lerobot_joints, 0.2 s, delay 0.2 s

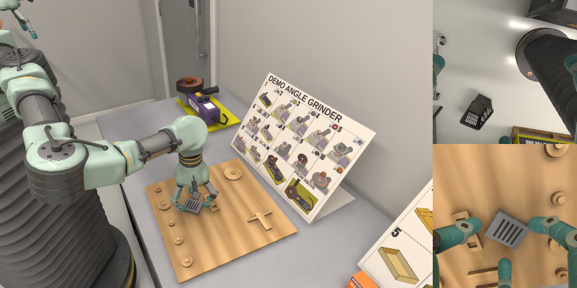R joints 98 134 -108 109 -128 97 38, 52 -636 47, 0 0 -100, 1 100 0, 62, tips 0 -39 146, 34 20 147, -34 19 147. L joints 114 48 -83 115 -113 133 -67, 392 226 338, 0 0 -100, 0 -100 0, 142, tips 0 82 147, 71 -41 147, -71 -41 147. Torso joints 404. Base. Camera -439 -868 663, 75 25 -61, 31 -95 0
{"right_j1.pos": 98.4, "right_j2.pos": 133.9, "right_j3.pos": -108.1, "right_j4.pos": 108.7, "right_j5.pos": -128.5, "right_j6.pos": 96.5, "right_j7.pos": 37.7, "right_grip.pos": 44, "right_thumb_x.pos": 0.0, "right_thumb_y.pos": -39.0, "right_thumb_z.pos": 146.5, "right_index_x.pos": 34.0, "right_index_y.pos": 19.6, "right_index_z.pos": 146.8, "right_middle_x.pos": -33.8, "right_middle_y.pos": 19.5, "right_middle_z.pos": 146.6, "left_j1.pos": 113.9, "left_j2.pos": 48.4, "left_j3.pos": -82.7, "left_j4.pos": 115.3, "left_j5.pos": -113.0, "left_j6.pos": 133.0, "left_j7.pos": -67.5, "left_grip.pos": 100, "left_thumb_x.pos": 0.0, "left_thumb_y.pos": 82.0, "left_thumb_z.pos": 146.6, "left_index_x.pos": 71.1, "left_index_y.pos": -41.0, "left_index_z.pos": 146.5, "left_middle_x.pos": -71.1, "left_middle_y.pos": -41.0, "left_middle_z.pos": 146.5, "t1.pos": 403.7, "forward.pos": 0.0, "left.pos": 0.0, "turn_left.pos": 0.0}

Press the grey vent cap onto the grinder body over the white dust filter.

{"right_j1.pos": 99.4, "right_j2.pos": 134.2, "right_j3.pos": -109.7, "right_j4.pos": 108.8, "right_j5.pos": -129.4, "right_j6.pos": 95.3, "right_j7.pos": 38.9, "right_grip.pos": 44, "right_thumb_x.pos": 0.0, "right_thumb_y.pos": -39.1, "right_thumb_z.pos": 146.4, "right_index_x.pos": 34.0, "right_index_y.pos": 19.0, "right_index_z.pos": 146.7, "right_middle_x.pos": -34.0, "right_middle_y.pos": 19.1, "right_middle_z.pos": 146.5, "left_j1.pos": 113.9, "left_j2.pos": 48.4, "left_j3.pos": -82.6, "left_j4.pos": 115.4, "left_j5.pos": -113.0, "left_j6.pos": 133.0, "left_j7.pos": -67.5, "left_grip.pos": 100, "left_thumb_x.pos": 0.0, "left_thumb_y.pos": 82.0, "left_thumb_z.pos": 146.6, "left_index_x.pos": 71.1, "left_index_y.pos": -41.1, "left_index_z.pos": 146.5, "left_middle_x.pos": -71.1, "left_middle_y.pos": -41.0, "left_middle_z.pos": 146.5, "t1.pos": 403.7, "forward.pos": 0.0, "left.pos": -0.1, "turn_left.pos": 0.0}
